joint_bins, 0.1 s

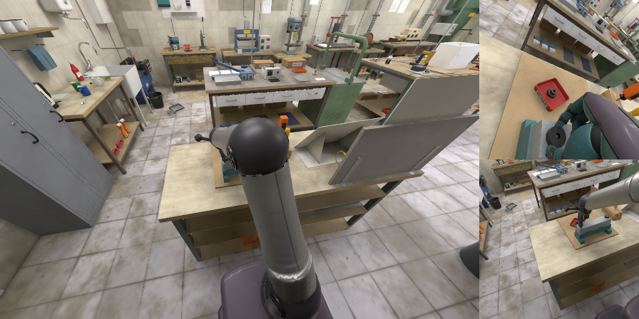R joints -24 29 -13 93 -28 31 58, 622 95 149, -1 2 -100, 92 -38 -1, 15, tips 15 25 124, 16 66 125, 6 45 63, -10 43 56, -22 42 51. Torso joints 678. Base. Camera 23 139 708, 71 -14 -69, -19 -98 0

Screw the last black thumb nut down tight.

123 140 122 109 138 161 157 1 128 128 128 128 128 128 128 128 128 128 128 128 128 128 128 128 128 128 128
